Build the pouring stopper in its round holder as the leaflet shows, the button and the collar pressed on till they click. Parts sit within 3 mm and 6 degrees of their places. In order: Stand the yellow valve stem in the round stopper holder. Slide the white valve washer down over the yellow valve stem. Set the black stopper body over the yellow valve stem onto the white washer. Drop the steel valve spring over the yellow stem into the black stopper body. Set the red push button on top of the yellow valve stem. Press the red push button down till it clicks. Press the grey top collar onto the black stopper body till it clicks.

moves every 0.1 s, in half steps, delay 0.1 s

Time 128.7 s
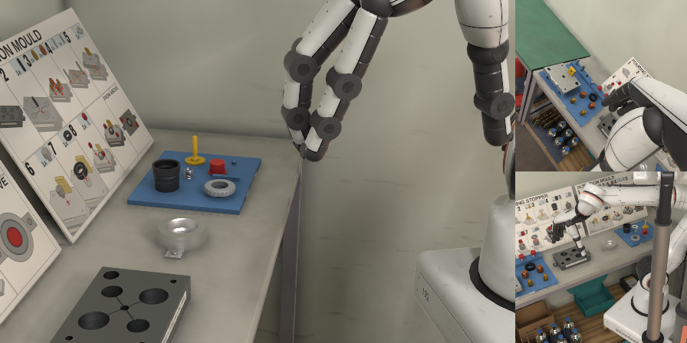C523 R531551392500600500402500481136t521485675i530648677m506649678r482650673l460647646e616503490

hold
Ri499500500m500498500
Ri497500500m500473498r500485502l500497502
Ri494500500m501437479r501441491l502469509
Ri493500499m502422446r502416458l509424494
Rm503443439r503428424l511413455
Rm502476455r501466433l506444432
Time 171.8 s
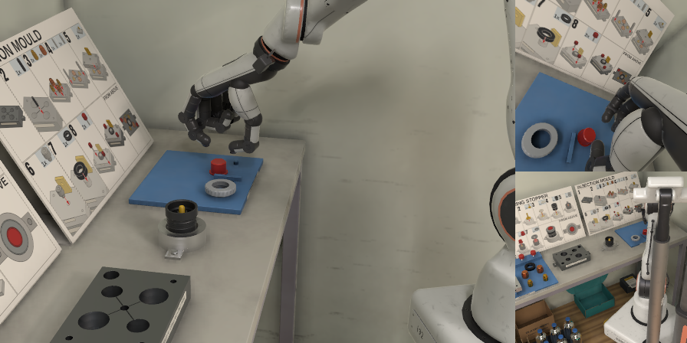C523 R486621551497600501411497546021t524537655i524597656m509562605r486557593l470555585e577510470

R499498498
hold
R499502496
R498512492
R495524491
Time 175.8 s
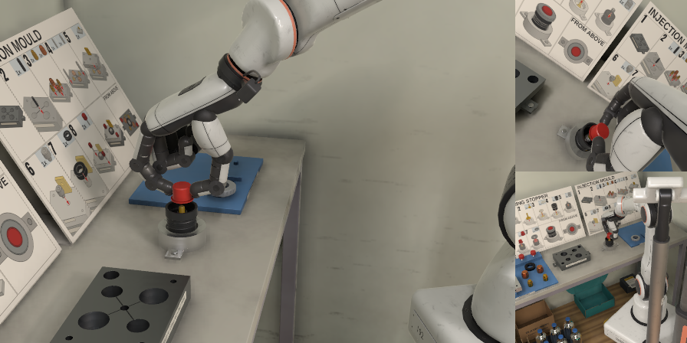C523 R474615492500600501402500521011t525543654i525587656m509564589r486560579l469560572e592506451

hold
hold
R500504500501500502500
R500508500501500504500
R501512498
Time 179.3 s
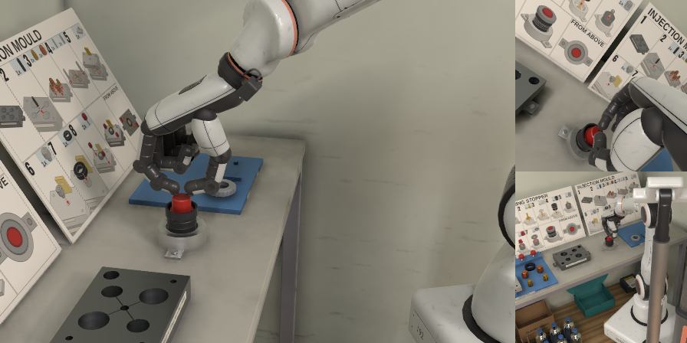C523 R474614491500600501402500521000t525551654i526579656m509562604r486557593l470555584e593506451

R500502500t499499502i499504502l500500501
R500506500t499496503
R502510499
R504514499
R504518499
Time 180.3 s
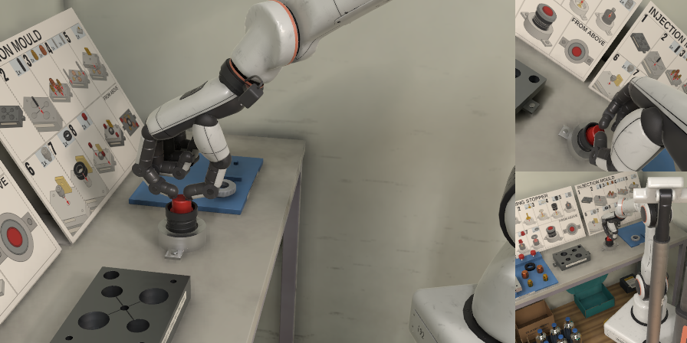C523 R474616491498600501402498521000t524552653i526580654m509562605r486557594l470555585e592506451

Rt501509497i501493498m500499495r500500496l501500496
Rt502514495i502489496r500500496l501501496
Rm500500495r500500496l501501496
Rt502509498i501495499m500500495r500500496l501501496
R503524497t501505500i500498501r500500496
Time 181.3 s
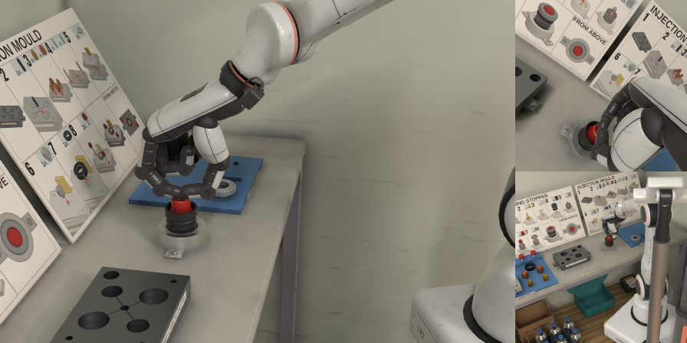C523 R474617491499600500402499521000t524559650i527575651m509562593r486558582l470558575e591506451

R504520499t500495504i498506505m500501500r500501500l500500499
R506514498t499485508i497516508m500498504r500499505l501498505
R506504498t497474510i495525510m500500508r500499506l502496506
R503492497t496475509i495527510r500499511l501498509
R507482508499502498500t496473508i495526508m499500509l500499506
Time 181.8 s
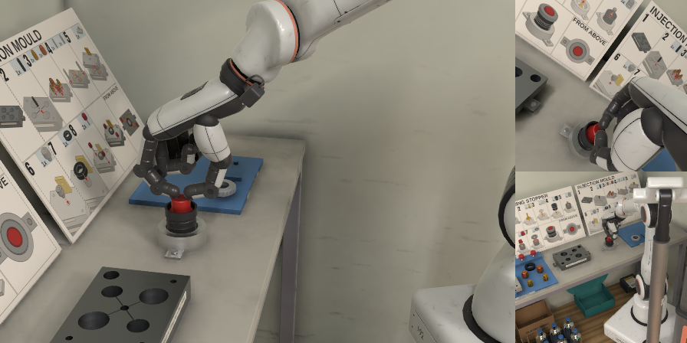C523 R475615491499600500402499521010t523543657i525588657m509561596r486557586l470556578e593506451

R512474526499506498500t499489502i497521506m499501508
R516474545500510500500t501496501i499509502r500500502l500500502
R520480561502512499500t501502500i500498500
R525492568500514500500i501493499
R523500570500516500500
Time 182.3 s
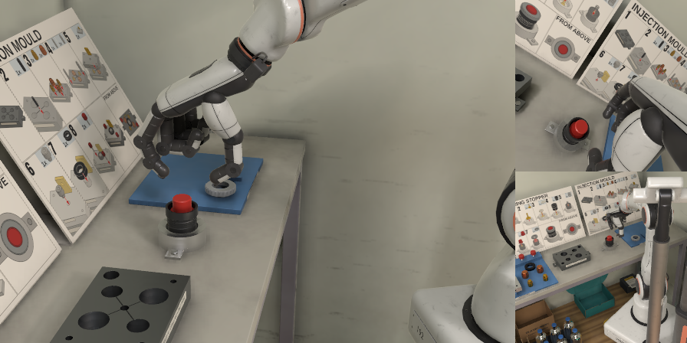C523 R478610502500600500404500528037t521528662i521609664m508562605r486557593l470555584e594506450

R523508568502518499500t500500499
R524516566502518499500
R523524564502516499500
R522530560502514499500
R517530549502512499500
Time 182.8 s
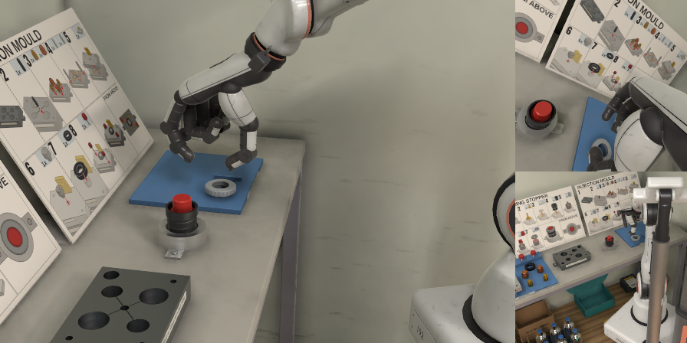C523 R484613518499600499409500541034t521529661i522605663m508562606r486557593l470555584e590506452

R513532538502508499500
R509528524504504499500
R506522513
R504512505
hold
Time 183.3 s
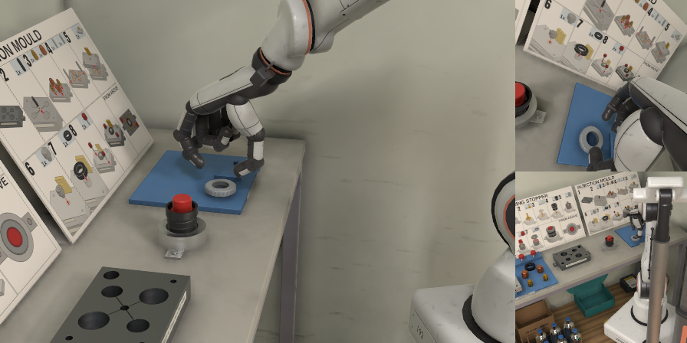C523 R487621528500600500412500547034t521529661i522605663m508562606r486557593l470555584e585507457

hold
hold
hold
R500510500
R502524499
R502530499
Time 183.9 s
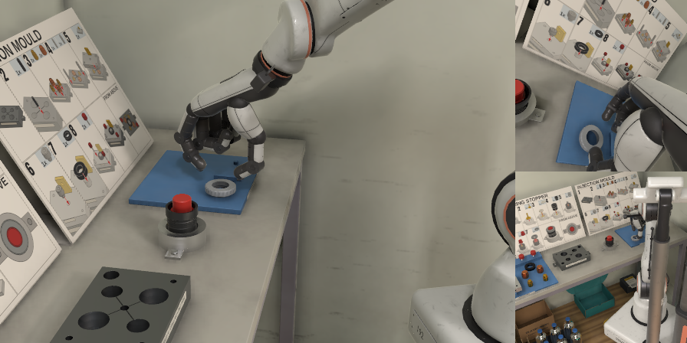C523 R487622528500600501412499547034t521529661i522605663m508562606r486557593l470555584e585507457

R500528500
R500526500
R502522499t502502496i501497495
R501514498t502505494i501495493
R499510498
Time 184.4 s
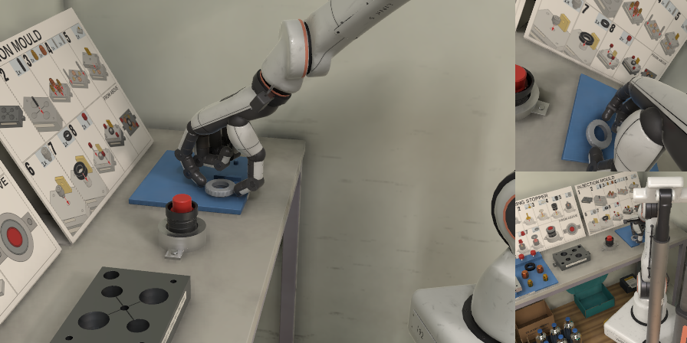C523 R487630528500600501412500547032t522530659i523603660m508562606r486557593l470555584e582507460

R500506500t500501500i500501500
Rt500506502i501492499m500499498r500500498l500500499
Rt500515500i502484497m500499495r500500496l501501496
Rt501523495i504477492r500500496
R500504500m501500495r500500496l501501496
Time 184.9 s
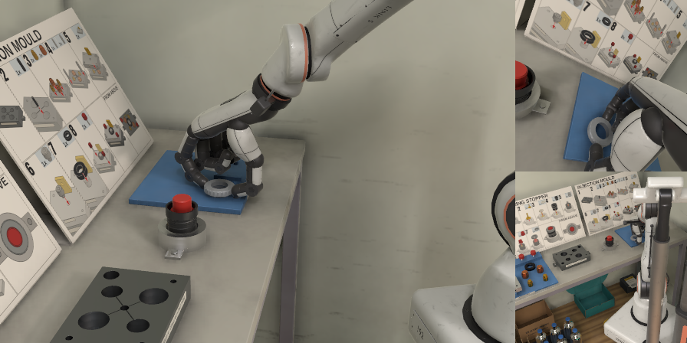C523 R487630528500600501412500547026t524533658i523599658m508562602r486557591l470556582e581508460

Rt501523492i504480490m501500495r500500496l501501497
Rt502524489i504478490r500500496l501501497
Rm500500496r500501496l500501497
Rm500500496r500501496l500501497
R499490498
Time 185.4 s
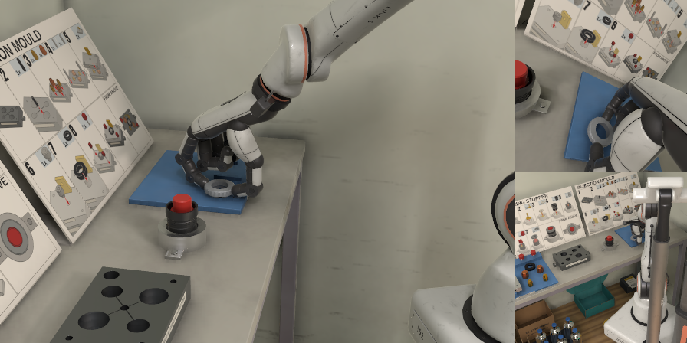C523 R487631528500600501412500547026t523533655i524598657m509562596r486558585l470558576e581508461

R501478498m500500496r499501496l500501497
R498460492500498500500
R493448483500494500500m500501497r499501497l500501498
R487440462500490500500m500502498r500502498l500501499
R481442445498486499500
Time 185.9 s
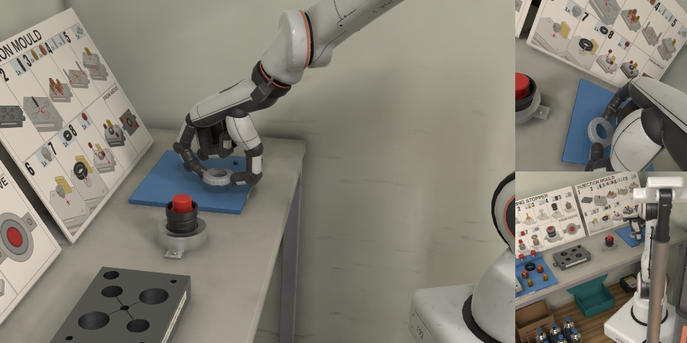C523 R486622525500600501411499545026t523533655i524599657m509562590r486559580l469559573e586507456

R475450430498484499500
R471460423499482498500
R471474417499482498500
R470484415498482499500
R472496421496484501500
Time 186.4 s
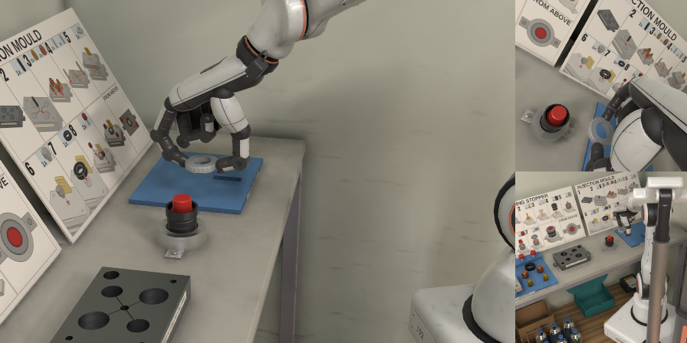C523 R479611506501600501405501530027t523533655i524599657m509564589r486560580l469560572e593506451

R473502431496488501500
R481506449498494501500
R488508468
R495506485498498501500
hold
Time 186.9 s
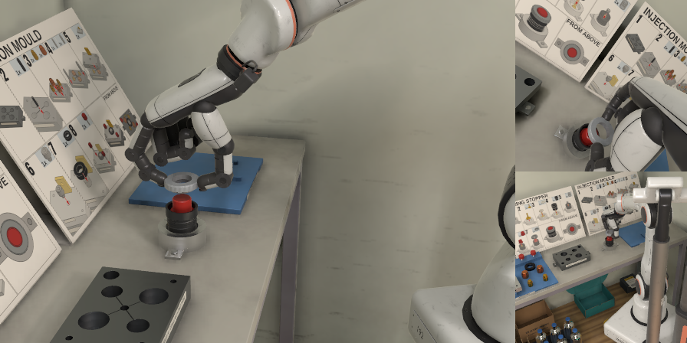C523 R474612492501600501403501523027t523533655i524599657m509564589r486560580l469560572e593506451

hold
hold
R502506499499500504500
R502512499500500506500
R502514499502500506500
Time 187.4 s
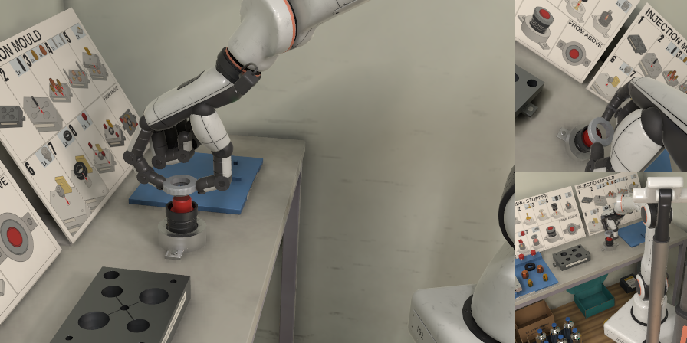C523 R474614491499600500403499523027t523533655i524599657m509564589r486560580l469560572e593506451

R502512499501500504500
R502518499
R501520502
R500518500
R500516500
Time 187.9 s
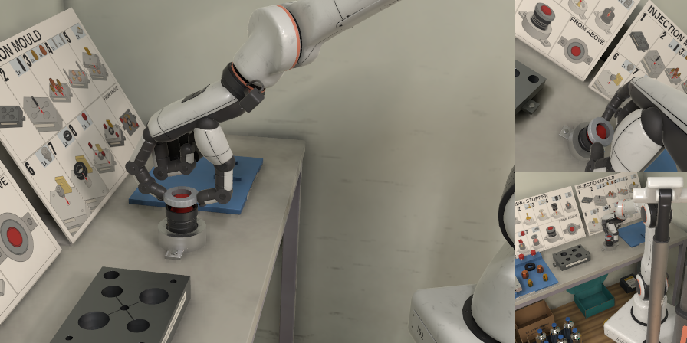C523 R474618492497600500403497523027t523533655i524599657m509564589r486560580l469560572e591506451

R502514499
R502512499
R504514499
R504520499
R506524498
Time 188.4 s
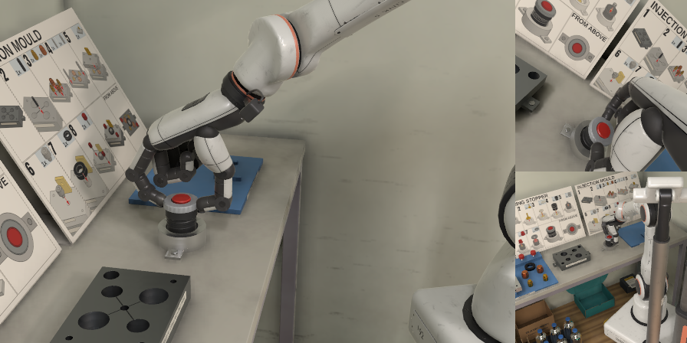C523 R474620492497600501403497523026t523534654i524599656m509564589r486560580l469560572e590506452

R506526498t503522494r499501499
hold
hold
R501506498
hold
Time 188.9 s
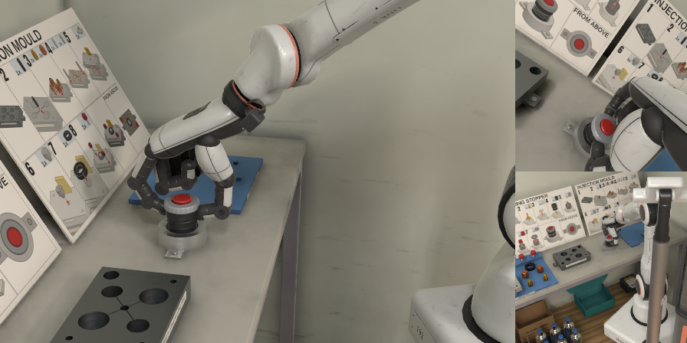C523 R474623492497600501403497523023t524536653i524597655m509564589r485561579l469560572e589507452

hold
Rt502521493r500501500
hold
hold
hold
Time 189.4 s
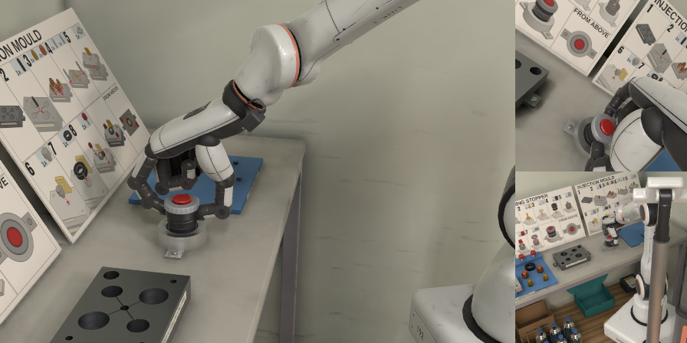C523 R475623491497600501403497523023t524536654i524597655m509564589r486561579l469560572e589506452

hold
hold
R500490500t502518494i503482493
R498476501t501507498i501492498
R498476501t500500499i500499500
R498488501t500499500i500501500
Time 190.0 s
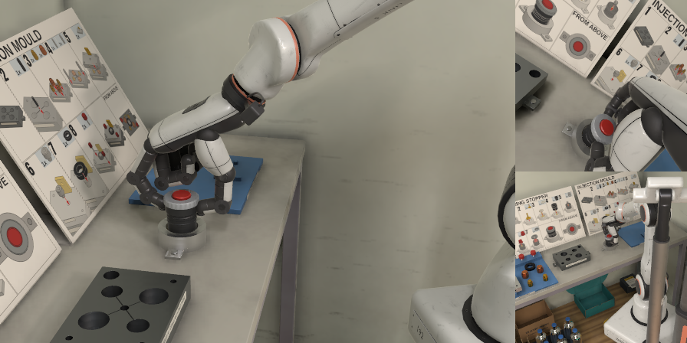C523 R474620492497600501403497523025t524535654i524598656m509564589r486561579l469560572e591506452

Rt500499500i500502500
R500498500t500502500i500499500
R502488499t500500499i500500499
R502474499t498494510i498506510m500499504r500499502l500499502
R500454500t499488518i498507515m500499508r501495505l501497507
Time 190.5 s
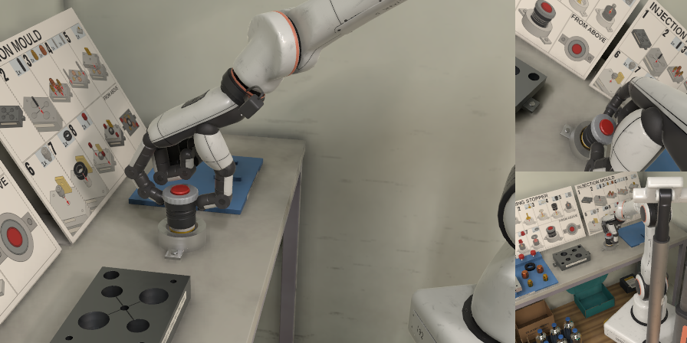C523 R474618491497600500403497523029t523532656i524601658m509563590r486561580l469560573e592506451

R502438499t496492515i498510516m500499508r500499507l500498505
R504422501t495497507i499504507m500500509r500499505l501498507
R510418499t496500501i500501501m499500508r500499503l501499505
R516420497t501498500r500501505l501498504
R519426494t503500500i500500499m500500504r500501505l501499504
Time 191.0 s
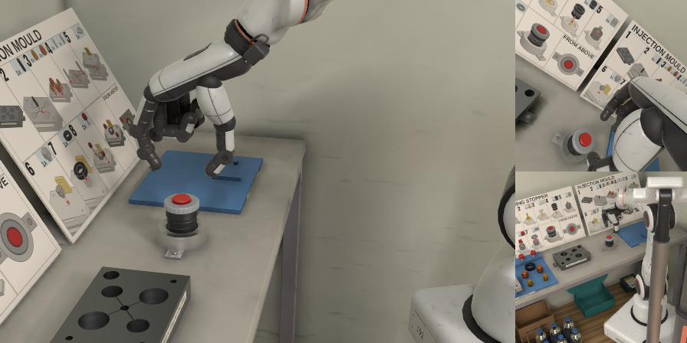C523 R475600491497600501403497523040t518524671i522609673m509562603r486557587l469556582e599507448

R523450493t503500500r499501504
R522472496
R514492498r500499502
R506498498
hold
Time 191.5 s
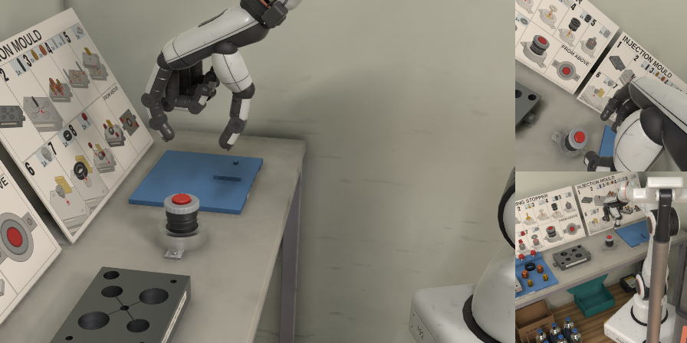C523 R480591490497600500403497523041t522524671i521610672m509562605r486558593l470555585e607508444

Rr500499501
hold
hold
hold
hold
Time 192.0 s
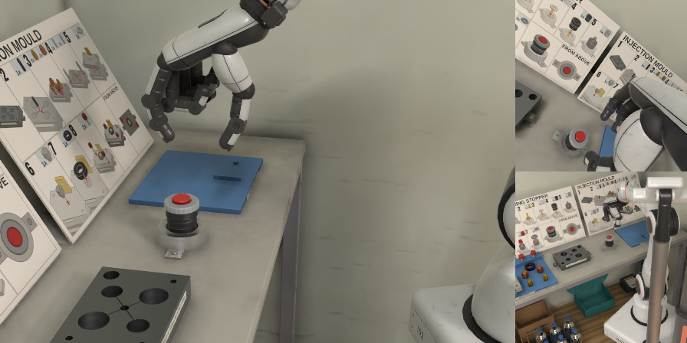C523 R480591490497600500403497523041t522524671i521610672m509562605r486557594l470555585e607508444

hold
hold
hold
hold
hold
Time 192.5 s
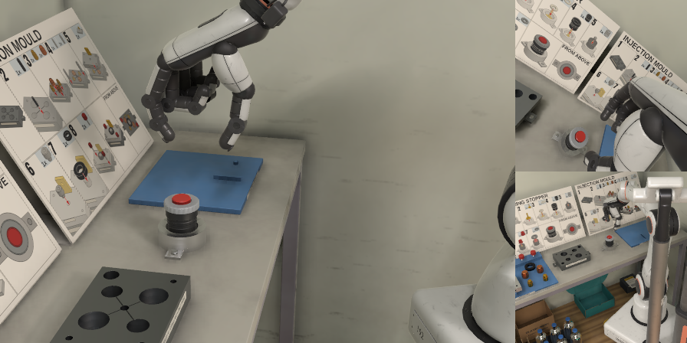C523 R480591490497600500403497523041t522524671i521610672m509562605r486557594l470555585e607508444

done
